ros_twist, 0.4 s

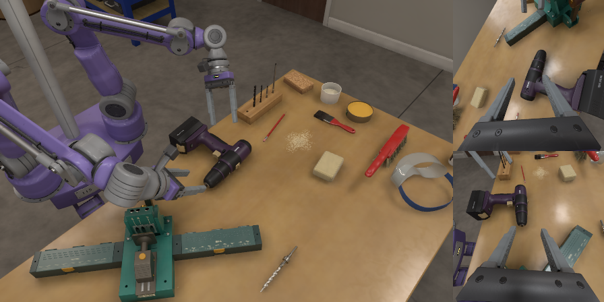R 427 95 151, -8 70 -71, 99 -3 -14, 54. L 330 307 159, 53 -43 -73, -81 -49 -31, 60. Camera 882 -197 847, -49 45 -74, 71 70 -5

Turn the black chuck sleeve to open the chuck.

right_twist: {linear: {x: -0.023, y: 0.104, z: -0.111}, angular: {x: -0.53, y: 0.24, z: 0.34}}
right_gripper: {position: 0.054}
left_twist: {linear: {x: 0.075, y: -0.156, z: -0.108}, angular: {x: 0.36, y: 0.29, z: -0.55}}
left_gripper: {position: 0.060}
